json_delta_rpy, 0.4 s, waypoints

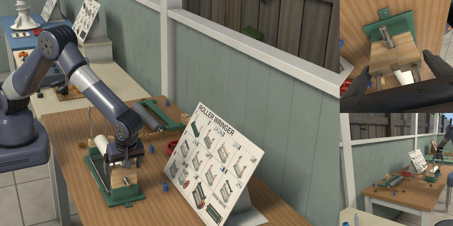R 362 -351 128, 1 43 -90, -100 1 0, 100. Base. Camera -2 -1599 898, 36 84 -41, 92 -40 -1

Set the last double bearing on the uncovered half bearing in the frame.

{"arm": {"position": {"x": 1.0, "y": -0.5, "z": 4.6}}, "base": {"forward": 0.2, "left": -0.1, "turn_left": 0.0}}
